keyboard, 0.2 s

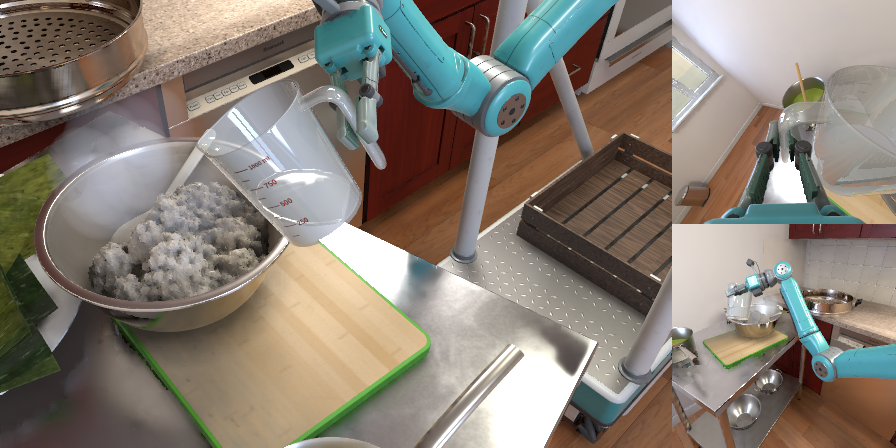R 27 393 572, 3 34 -94, -85 50 15, 9. Camera 1580, 1 68 74, 100 -2 0

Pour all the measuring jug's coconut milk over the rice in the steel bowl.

> a14 r5 w1 k1 e3 l4 x9
